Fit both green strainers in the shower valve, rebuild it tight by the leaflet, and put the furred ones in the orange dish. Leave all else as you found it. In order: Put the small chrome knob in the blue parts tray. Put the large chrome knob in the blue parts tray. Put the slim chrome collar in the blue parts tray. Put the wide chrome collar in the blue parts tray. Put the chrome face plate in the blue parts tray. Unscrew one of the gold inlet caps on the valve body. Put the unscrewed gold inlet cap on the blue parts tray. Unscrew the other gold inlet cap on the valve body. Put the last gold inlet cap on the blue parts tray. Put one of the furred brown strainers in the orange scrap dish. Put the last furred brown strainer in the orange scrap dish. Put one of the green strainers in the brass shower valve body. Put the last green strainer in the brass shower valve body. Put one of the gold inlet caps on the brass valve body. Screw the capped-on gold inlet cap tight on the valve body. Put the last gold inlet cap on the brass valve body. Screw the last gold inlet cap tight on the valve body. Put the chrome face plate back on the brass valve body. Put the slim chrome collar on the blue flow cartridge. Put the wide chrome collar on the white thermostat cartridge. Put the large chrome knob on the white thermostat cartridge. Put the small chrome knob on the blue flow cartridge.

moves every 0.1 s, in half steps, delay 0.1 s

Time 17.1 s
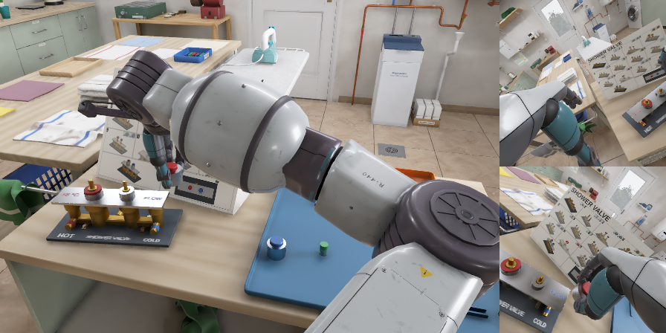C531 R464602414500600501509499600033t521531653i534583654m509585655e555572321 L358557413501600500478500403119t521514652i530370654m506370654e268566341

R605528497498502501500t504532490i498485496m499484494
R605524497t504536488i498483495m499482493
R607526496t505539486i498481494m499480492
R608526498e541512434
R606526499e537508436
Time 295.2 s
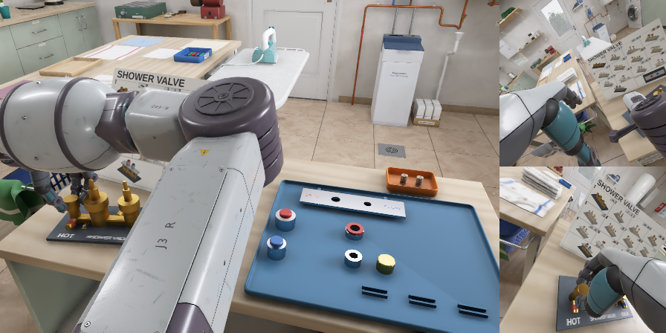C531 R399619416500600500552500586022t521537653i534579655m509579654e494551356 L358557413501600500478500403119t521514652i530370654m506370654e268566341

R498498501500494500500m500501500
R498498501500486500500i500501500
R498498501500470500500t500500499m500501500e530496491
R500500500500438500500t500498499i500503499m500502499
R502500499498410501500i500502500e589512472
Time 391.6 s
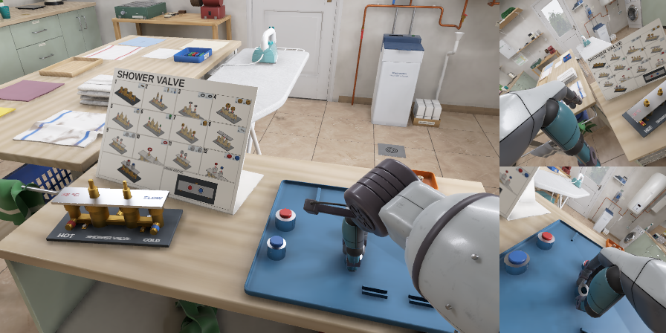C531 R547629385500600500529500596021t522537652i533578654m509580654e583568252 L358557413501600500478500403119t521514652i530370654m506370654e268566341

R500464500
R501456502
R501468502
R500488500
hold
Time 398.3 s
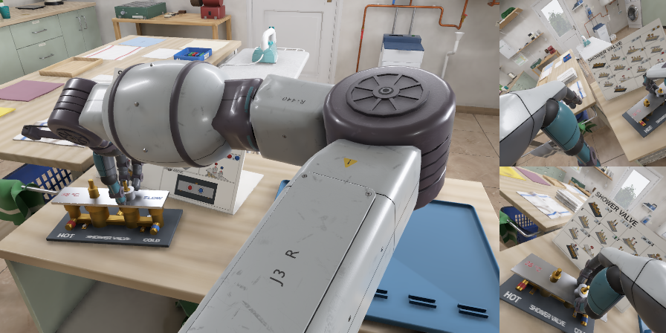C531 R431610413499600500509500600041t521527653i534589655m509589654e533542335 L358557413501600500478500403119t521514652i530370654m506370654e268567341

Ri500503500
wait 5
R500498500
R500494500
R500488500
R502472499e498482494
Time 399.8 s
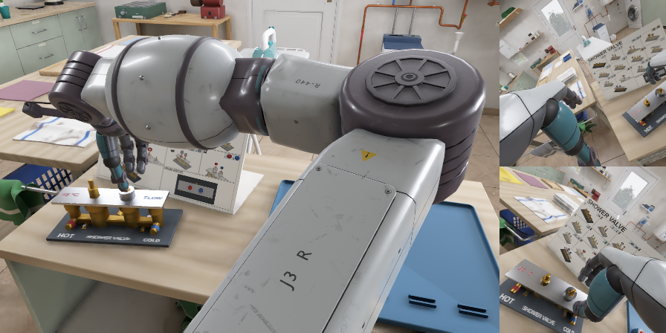C531 R442598413500600500510500600044t521525653i534590655m509590654e540537327 L358557413501600500478500403119t521514652i530370654m506370654e268567341

R606510491500504500500
R607512493500506500500
R606514491e558526442
R606514491499504498500e556522438
R606514491499504498500e551522439
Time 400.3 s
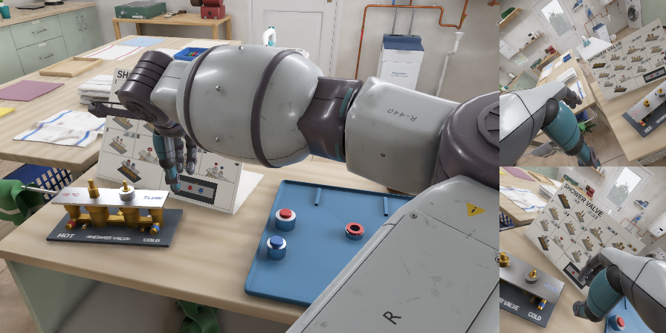C531 R470601411500600500513500599044t521525653i534590655m509590654e557543311 L358557413501600500478500403119t521514652i530370654m506370654e268567341

R604514492500506500500e547522439
R604514492500506500500e544522439
R606514491e541524438
R606514491500504500500e538522437
R606514491500506500500
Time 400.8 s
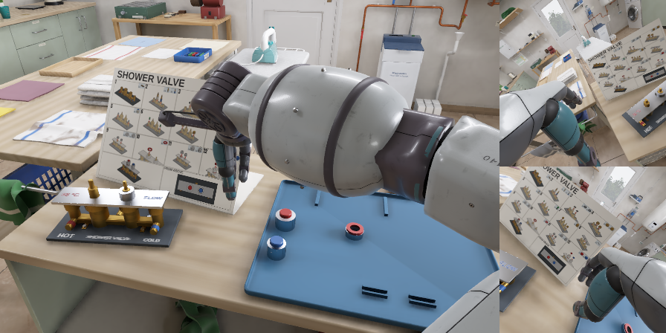C531 R495604409500600500517500599044t521525653i534590655m509590654e569549294 L358557413501600500478500403119t521514652i530370654m506370654e268566341

R604514492
R606516491499504498500
R606514491500506500500e523518447
R604512492500506500500e521518448
R604512492500504500500e518516453
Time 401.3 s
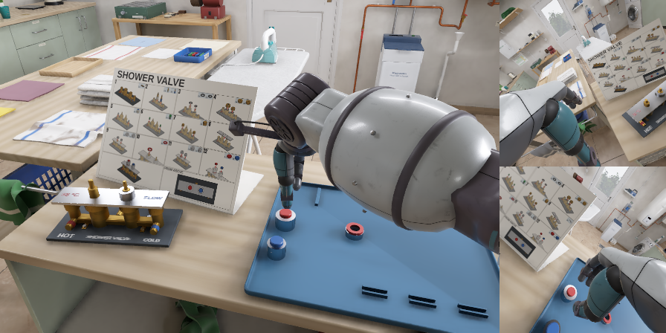C531 R523608408500600500521500598044t521525653i534590655m509590654e576556280 L358557413501600500478500403119t521514652i530370654m506370654e268566341

R604516492500504500500e517522456
R602514492500504500500e513516461
R593512493500504500500
R572510494501504497500
R550506496
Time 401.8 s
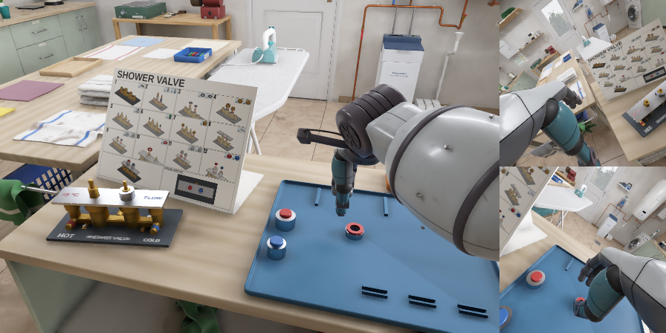C531 R550611406500600500525500597044t521525653i534590655m509590654e580560270 L359557413501600500478500403119t521514652i530370654m506370654e268567342

R525504498
R509500499
hold
hold
R499526498
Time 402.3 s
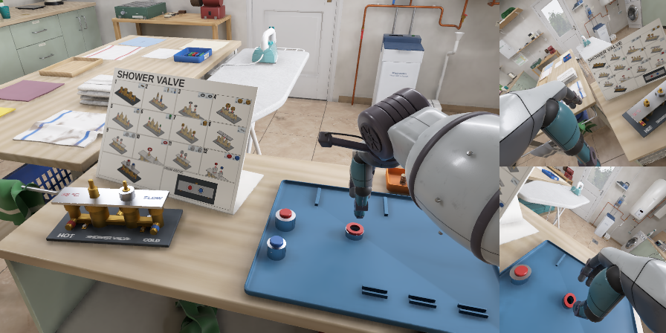C531 R553612406500600500525500597044t521525653i534590655m509590654e580561269 L358557413501600500478500403119t521514652i530370654m506370654e268567342

R496554498
R499574498e501514502
R499574498
R499558498
R499540498
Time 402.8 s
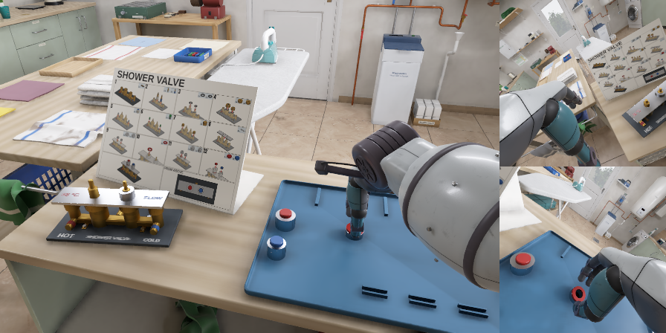C531 R553628406500600500525500597044t521525653i534590655m509590654e580565269 L358557413501600500478500403119t521514652i530370654m506370654e268567342

R500516500
hold
hold
Rt500502500i500498500m500499500
Rt500505500i500495500m500496500
Ri500495500
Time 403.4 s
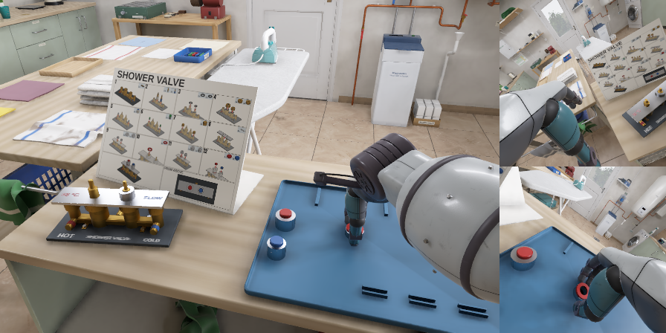C531 R553630406500600500525500597041t521527653i534588655m509589654e581566269 L358557413501600500478500403119t521514652i530370654m506370654e268567341

Rt500504500i500495500m500496500
Rt500503500i500495500m500496500
Rt500503500i500495500m500496500
Rt500503500i500495500m500496500
Rt500499500i500499500m500495500
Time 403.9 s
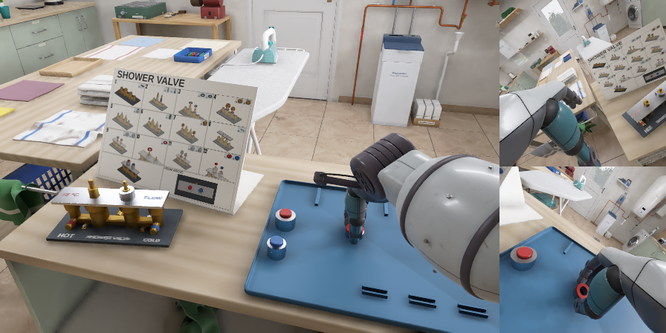C531 R553630406500600500525500597031t521531653i534581655m509583654e581566269 L358557413501600500478500403119t521514652i530370654m506370654e268567341

Rt501507499i499496499m500497499
Rt502516496i499492497m500494497
Rt502521495i499491497m500494497
R500492500t501516496i499493498m500495498
R500480500t501516496i499492498m500493498
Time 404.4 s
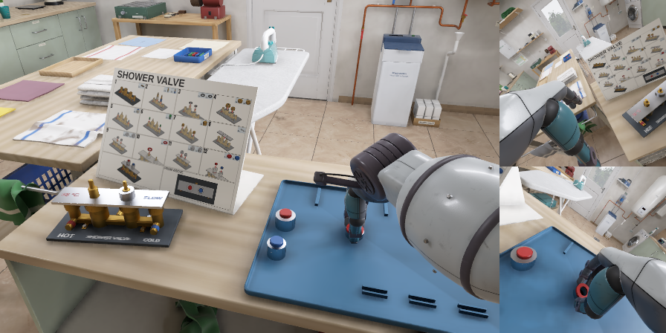C531 R553629406500600500525500597027t521533653i534580654m509582654e581566269 L358557413501600500478500403119t521514652i530370654m506370654e268567341

R500464500t502516496
R500456500t502517496i499491498
R500468500m499492497
Rt502518495
Ri498491497m499491497
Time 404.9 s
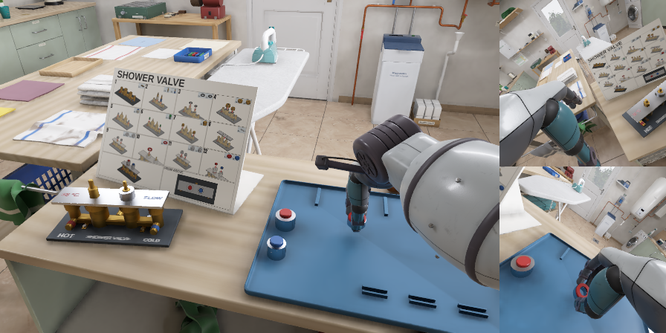C531 R553622405500600500525500597027t521533653i534580655m509582654e580564269 L358557413501600500478500403119t521514652i530370654m506370654e268567341

R501500502t502519495i498490497
R498496501m500491497
R487480501t502520495e498488504
R471464502e495478510
R439460506t503522494i498489497m500490497
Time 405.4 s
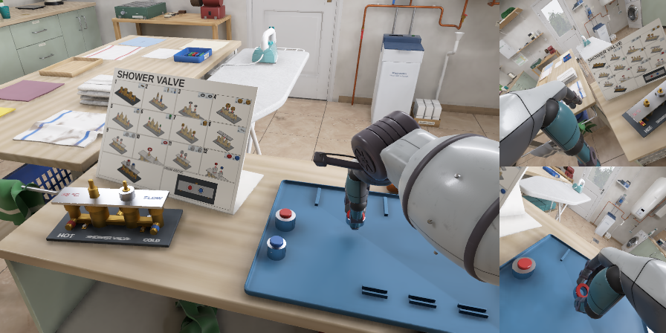C531 R550618406500600500525500597027t521534653i534580654m509582654e580562270 L359557413501600500478500403119t521514652i530370654m506370654e268567341

R410470508
R393476511498498501500
R391480511498496501500e484478546
R392480510500496500500e481472548
R393480507500496500500e477472553
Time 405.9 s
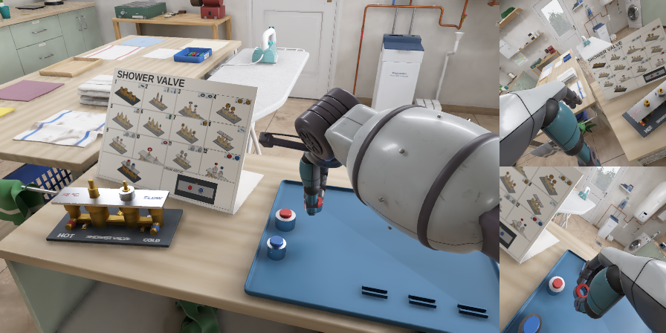C531 R524611408500600500523500597027t521534653i534580655m509582654e576557281 L358557413501600500478500403119t521514652i530370654m506370654e268566341

R392482510498496501500e475474557
R392480510498496501500e471474559
R391480511500494500500e470474557
R392480510e467476559
R392478510501496502500e460474564
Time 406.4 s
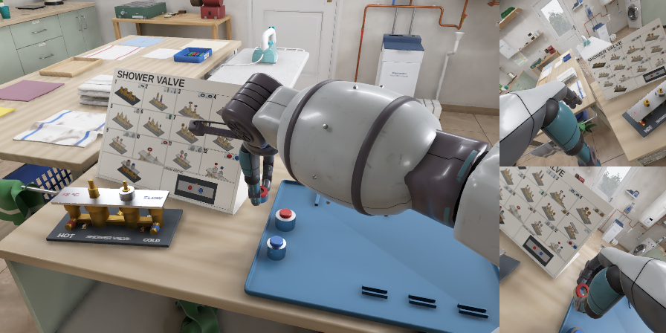C531 R493606410500600500519500598027t521534653i534580655m509582654e568550296 L358557413501600499478500403119t521514652i530370654m506370654e268567341

R391482508498496501500e459472562
R392480510500494500500e453470563
R392480510e448470564
R392480510500496500500e446472563
R392480510501496502500e441476564
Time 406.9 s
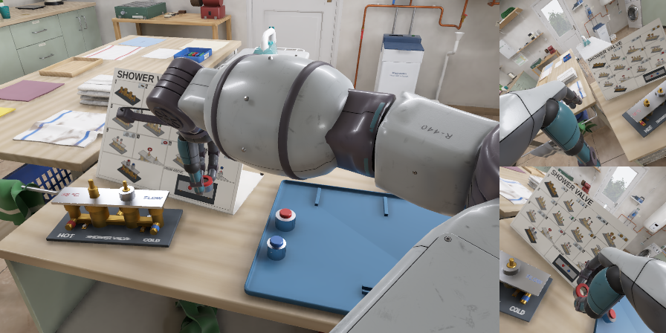C531 R467601411500600500516500599027t521534653i534580655m509582654e555542313 L358557413501600499478500403119t521514652i530370654m506370654e268566341

R392482510501496502500e437474562
R394484509500496500500
R391486508500496500500
R389490509500496500500e426480559
R389494509500494500500e421482558
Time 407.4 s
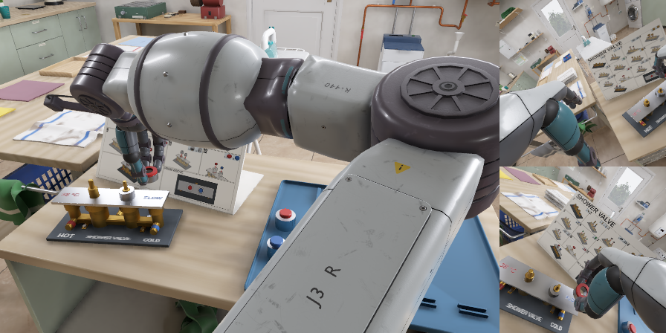C531 R439598413500600500512500599027t521534653i534580655m509582654e537537329 L358557413501600500478500403119t521514652i530370654m506370654e268566341

R392498510e423488554
R403502508501496502500e428490546
R417500508
R439498506501498502500
R461500501
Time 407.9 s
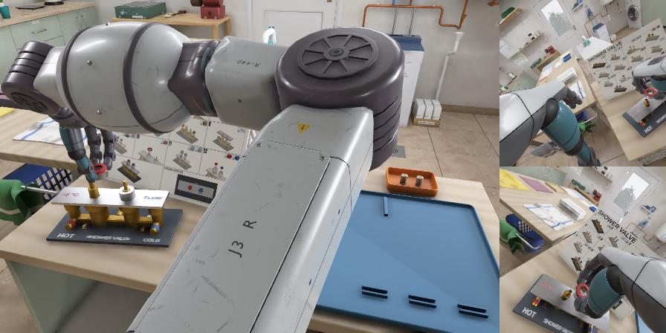C531 R415597415500600500509501600027t521534653i534580655m509582654e519534340 L358557413501600500478500403119t521514652i530370654m506370654e268566341

R481500500
hold
hold
hold
R500512500500498500500
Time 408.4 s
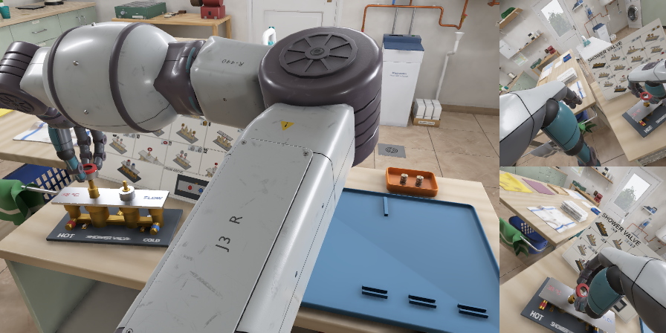C531 R413597415499600500509500600027t521534653i534580655m509582654e517534342 L358557413501600500478500403119t521514652i530370654m506370654e268566341

R500526500
R500532500m499489496
R500528500e496508505
R500520500
R500512500
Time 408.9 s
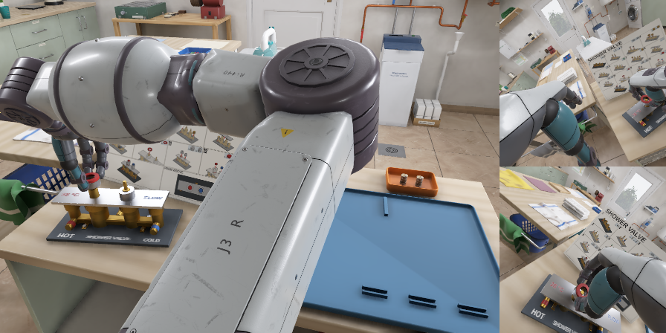C531 R413604415500600500508500600027t521534653i533580655m508582654e517537343 L358557413501600500478500403119t521514652i530370654m506370654e268567341

R502508499
R503506501
R501506502
R500506500
hold
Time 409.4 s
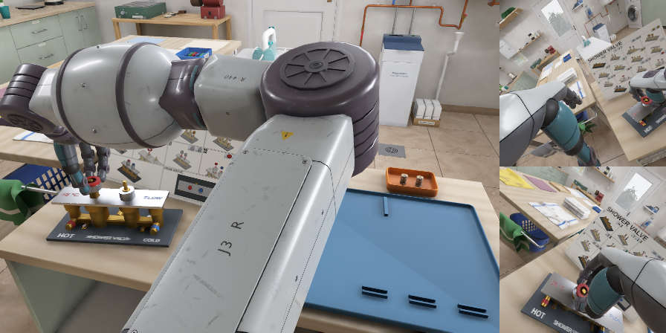C531 R413606415499600500508500600027t521534653i533580655m508582654e518538343 L358557413501600500478500403119t521514652i530370654m506370654e268566341

R500504500
hold
hold
R500510500
R500518500
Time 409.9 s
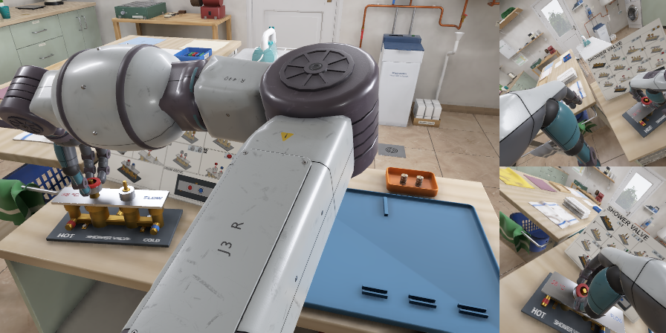C531 R413607415499600500508500600027t521534653i533580655m508582654e518539343 L358557413501600500478500403119t521514652i530370654m506370654e268566341

R500522500
R500516500
R500510500
R500502500
hold
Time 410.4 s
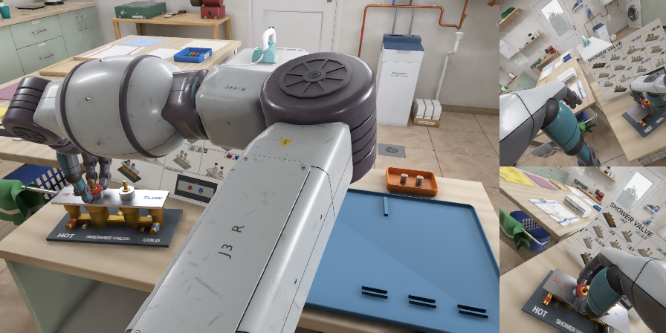C531 R413610415499600500508500600027t521534653i533580655m508582654e518541344 L358557413501600500478500403119t521514652i530370654m506370654e268566341

hold
Rt501517496i499492498m500492497
Rt500506499i500497499m500497499
Rt500499500i500501500m500501500
hold
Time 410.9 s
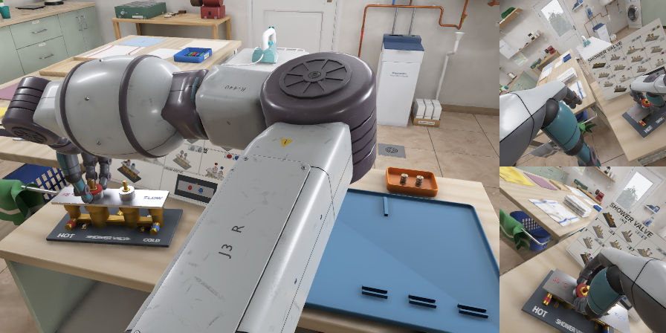C531 R413610415499600500508500600030t521532653i534581655m509583654e518541344 L358557413501600500478500403119t521514652i530370654m506370654e268566341

Ri500501500m500501500
Rt500500499i500501500m500501500
Rt500498500i500503500m500503500
Rt500493500i499509500m500507500
Rt500491501i500510500m500508500
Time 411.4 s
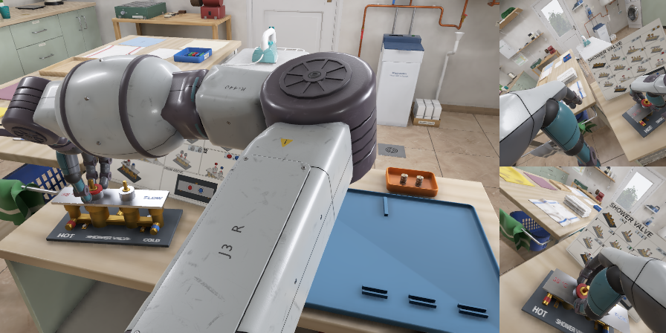C531 R413610415499600500508500600040t521527653i533587655m509588655e518541344 L358557413501600500478500403119t521514652i530370654m506370654e268566341

Rt500494500
Rt500498500
hold
hold
R500498500
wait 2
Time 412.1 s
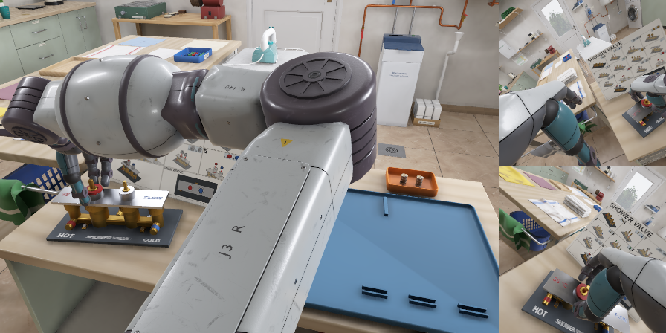C531 R413610415499600500508500600049t521524653i534592655m509593655e518541344 L358557413501600500478500403119t521514652i530370654m506370654e268566341

hold
R500496500
R500488500e498488497
R500468500e496476493
R504450500
R532444498
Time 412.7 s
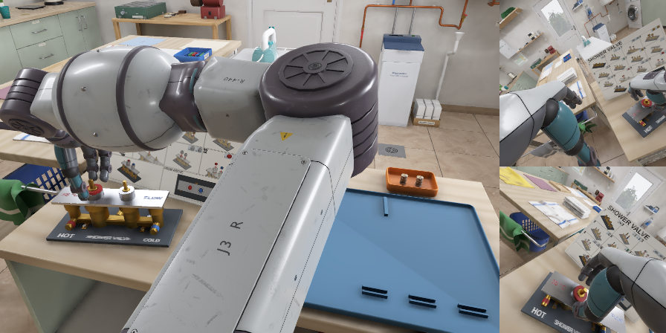C531 R413604415499600500508500600049t521524653i534593655m509593655e518537342 L358557413501600500478500403119t521514652i530370654m506370654e268566341

R565452498
R593472497e568496454
R608490498e575502447
R609502496500502500500e579512445
R609506496e576518444
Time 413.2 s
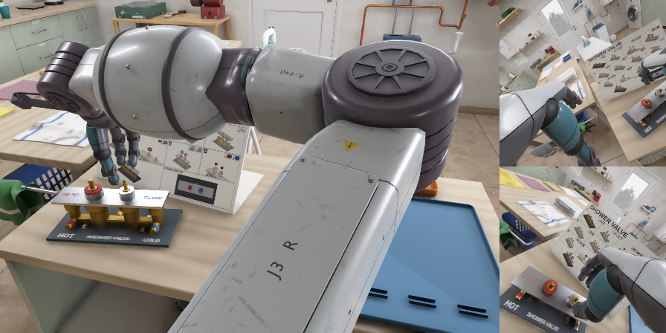C531 R436597415499600500509500600049t521524653i534593655m509593655e536537330 L359557413501600500478500403119t521514652i530370654m506370654e268567341

R609512496e572518442
R612514497
R609518496
R609522496e561526440
R609522496
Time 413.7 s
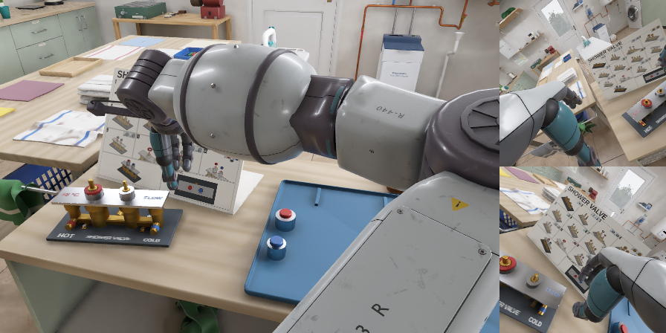C531 R465602414500600500509500600049t521524653i534593655m509593655e554543315 L358557413501600500478500403119t521514652i530370654m506370654e268567341

R609520496
R608522495e548530441
R609522496e542524443
R608520498499502498500e538524445
R607520496e535524444
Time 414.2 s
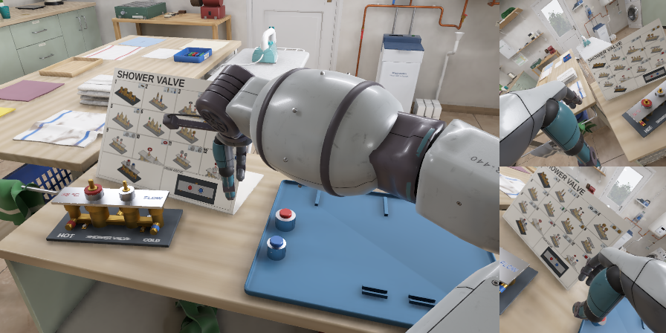C531 R493607414500600500510500600049t521524653i534593655m509593655e567551299 L358557413501600500478500403119t521514652i530370654m506370654e268566341

R604522495e532524446
R596520498e528524451
R575514499e520516464
R551510498
R525504498
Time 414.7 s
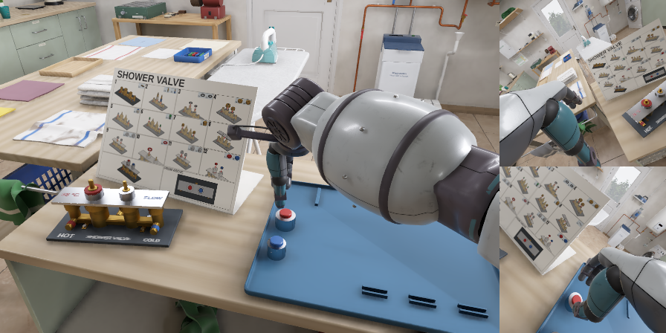C531 R516611413500600500510500600049t521524653i534593655m509593655e573556288 L359557413501600500478500403119t521514652i530370654m506370654e268566341

hold
R501500502
hold
hold
hold
R497526499
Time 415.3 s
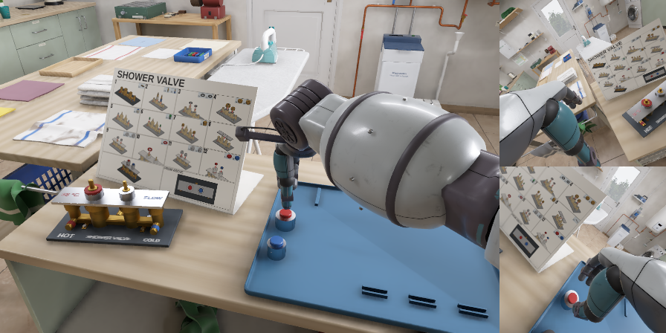C531 R517611414500600500510500599049t521524653i534593655m509593655e573556288 L358557413501600500478500403119t521514652i530370654m506370654e268566341

R496554498
R497574499e502522503
R500574500
R499560498
R499538498
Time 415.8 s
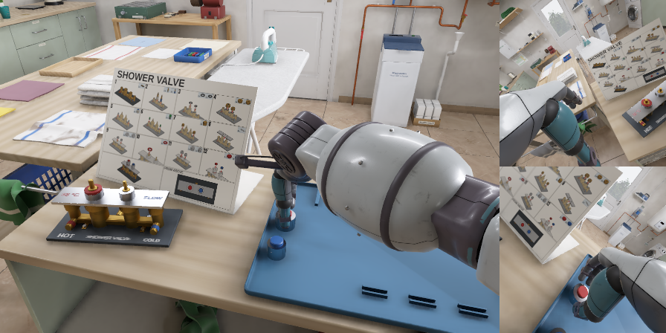C531 R516628413500600499510500599049t521524653i534593655m509593655e574562289 L358557413501600500478500403119t521514652i530370654m506370654e268567341

R500516500
hold
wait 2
Rt500504500i500496500m500496500
Rt500506500i500494500m500495500
Rm500495500
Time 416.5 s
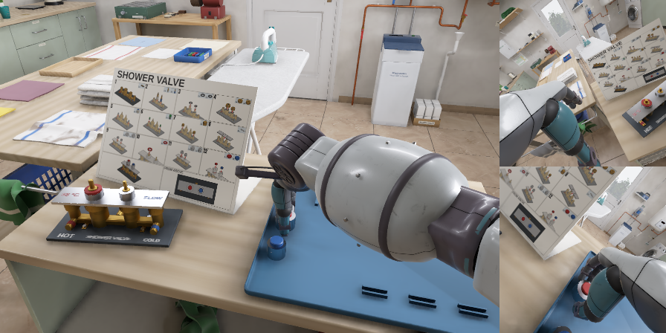C531 R516629413500600500510500599042t521527653i534589655m509589655e574563289 L358557413501600500478500403119t521514652i530370654m506370654e268567341

Rt500504500i500494500m501495500
Rt500499500i500494500m501495500
Ri500494500m500500499
Rt501514497i499494498m499494497
Rt503530492i498489496m499488495
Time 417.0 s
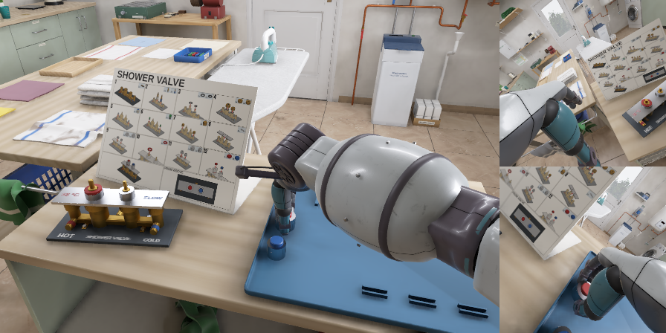C531 R516629413500600500510500599037t521527653i534583655m509586654e574563289 L358557413501600500478500403119t521514652i530370654m506370654e268567341

Rt503528493i498491497m500489497
Ri498489497m500488497
R500494500t503526493i498488497m499487496
R500486500
R500472500
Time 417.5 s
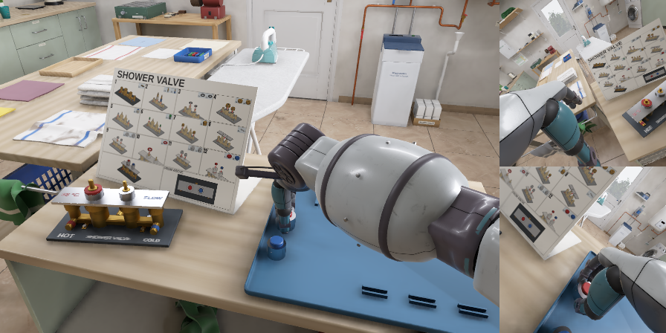C531 R516629413500600500510500599033t521531653i533583654m509585654e574563289 L358557413501600500478500403119t521514652i530370654m506370654e268567341

R500458500e500484496
R500458500e500482496
Re499488498
hold
R498502501
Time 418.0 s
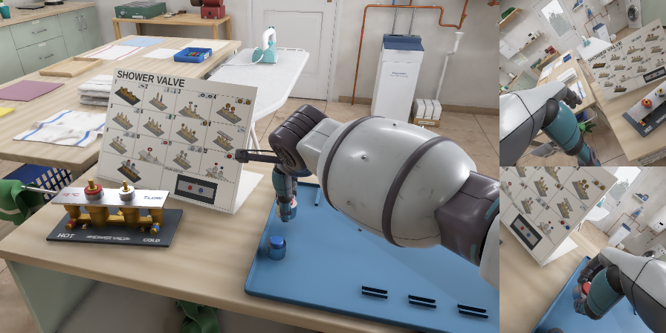C531 R516622413500600500510500599033t521531653i533584654m508585654e574560288 L358557413501600500478500403119t521514652i530370654m506370654e268566341

hold
hold
R487480499
R471462499
R440456503t502528491i499486496m500486495
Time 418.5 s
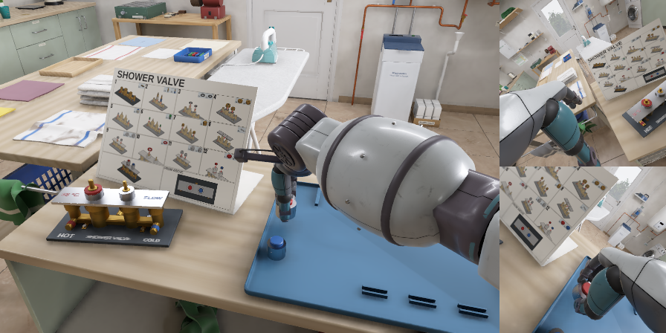C531 R514619413500600500510500599033t521531653i533584654m508585654e573558289 L359557413501600500478500403119t521514652i530370654m506370654e268566341

R412462504t502526492i499487496m500487495e476470541
R396466505t502528492i499486496m500486495e470466550
R393470504t503531490i498485496m500484494e466470555
R396472505t504535488i497483495m499482494e463472557
R396470505t504537487i497482495m499481493e458466557
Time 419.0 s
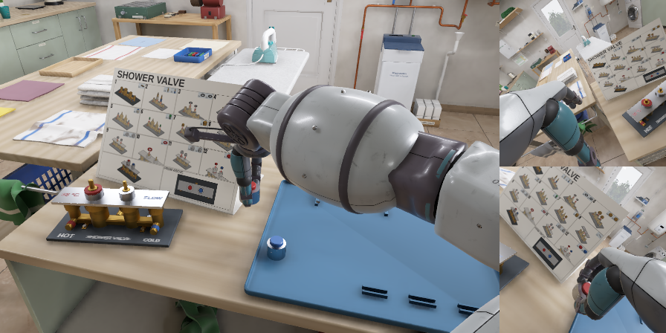C531 R491610414500600500510500599032t521531653i534583654m509585654e565551302 L358557413501600499478500403119t521514652i530370654m506370654e268567341

R395472503500498500500e456468557
R392470502e453468556
R395472503e448474560
R396468505e442468558
R395474503e441472557
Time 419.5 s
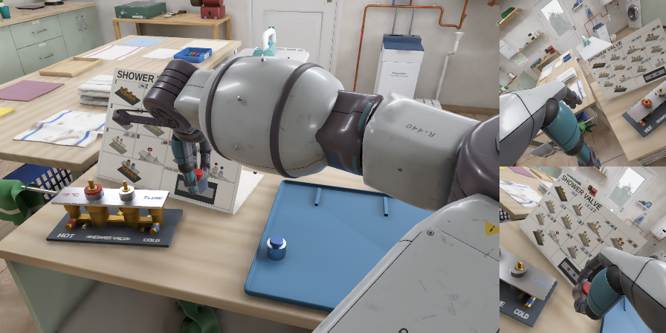C531 R463602414500600500509500600032t521532653i534583655m508585654e551543318 L358557413501600500478500403119t521514652i530370654m506370654e268566341

R395476503e437470554
R392482502t504533489i498484495m500483494e431472556
R392484502t504537487i498482494m500481493e429476555
R391490504t504534488i498483495m500483493e426482555
R393496504501498502500t504535488m499482493e424484551
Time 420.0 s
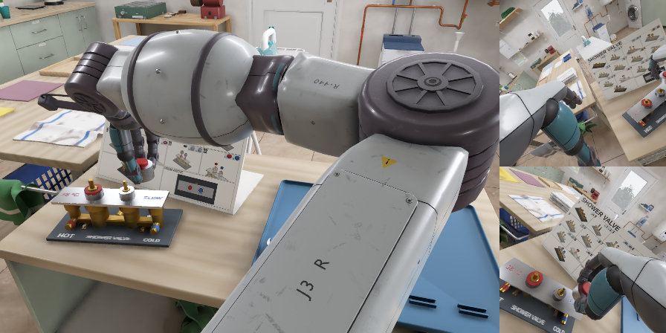C531 R435597415500600500509500600032t521532653i534583654m509585654e533536332 L358557413501600500478500403119t521514652i530370654m506370654e268566341

R402500503t503529491i498487496m499485495
R418500502
R439502501t503528491m499486495
R461500501
R481500500t503526492i498488496m499487495e483492506
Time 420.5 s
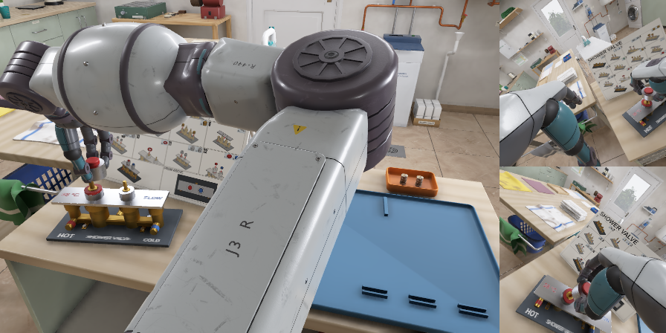C531 R414597415500600500509500600032t521531653i534583654m509585654e518535341 L358557413501600499478500403119t521514652i530370654m506370654e268566341

hold
hold
hold
R502504499
R499508498
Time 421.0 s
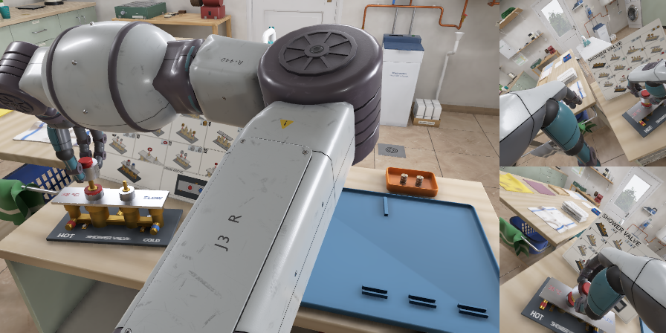C531 R412598415500600500508500600032t521531653i534583654m509585654e517534341 L358557413501600500478500403119t521514652i530370654m506370654e268566341

R499510498
R500510500
R503508501
R503506501
R501508502
